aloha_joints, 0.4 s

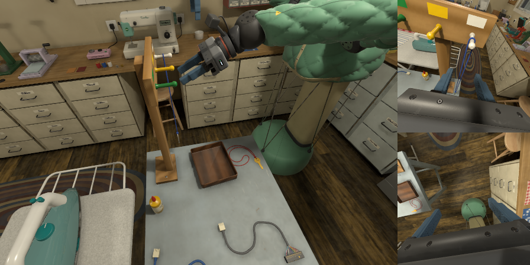R joints 115 22 -91 93 -67 97 -108, 738 52 415, 0 0 -100, 0 -100 0, 110. L joints -30 118 30 115 51 -38 73, 840 444 361, 88 -1 -47, -1 -100 0, 50. Torso joints 610. Camera 871 926 629, -9 -68 -73, -98 18 -4
[-0.519, 2.064, 0.527, 2.009, 0.885, -0.655, 1.281, 0.45, 2.006, 0.384, -1.596, 1.616, -1.167, 1.685, -1.891, 1.00, 0.610]

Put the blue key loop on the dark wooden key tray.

[-0.582, 2.098, 0.548, 1.961, 0.858, -0.625, 1.314, 0.34, 2.005, 0.382, -1.596, 1.613, -1.167, 1.685, -1.893, 1.00, 0.610]
